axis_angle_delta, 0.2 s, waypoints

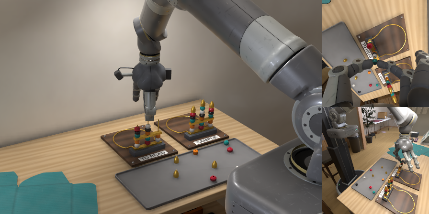R 718 -123 137, 4 -3 -100, 83 -56 5, 8, tips 0 -18 158, 30 112 167, 0 14 160, -30 111 167. Camera -307 724 782, 68 -60 -42, -65 -76 3

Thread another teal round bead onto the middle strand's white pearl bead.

position: 0.0 0.0 -1.3; rotation: -0.36 -0.91 0.19 0.1; gripper: 0.0; thumb: 0.0 0.3 -0.1; index: 0.0 -0.3 0.1; middle: 0.0 -0.4 -0.2; ring: 0.0 -0.3 0.1
